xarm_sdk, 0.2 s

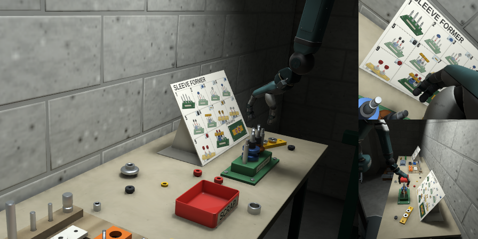R 447 -170 177, 0 0 -100, 90 -43 0, 56, tips 15 11 124, 24 83 125, 6 82 125. Base. Camera 268 1162 555, 32 -90 -29, -93 -35 6
arm.set_servo_cartesian([447.2, -169.9, 176.5, -179.9, 0.0, 64.2])
arm.set_gripper_position(500)
arm.move_thumb(14.6, 11.1, 124.3)
arm.move_index(23.9, 82.8, 125.4)
arm.move_middle(6.1, 82.4, 125.4)
base.move(0.0, 0.0, 0.0)

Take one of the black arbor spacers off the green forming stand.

arm.set_servo_cartesian([448.3, -166.9, 141.4, -180.0, -0.1, 64.2])
arm.move_thumb(14.7, 11.2, 124.3)
arm.move_index(23.9, 82.6, 125.4)
arm.move_middle(6.1, 82.2, 125.4)
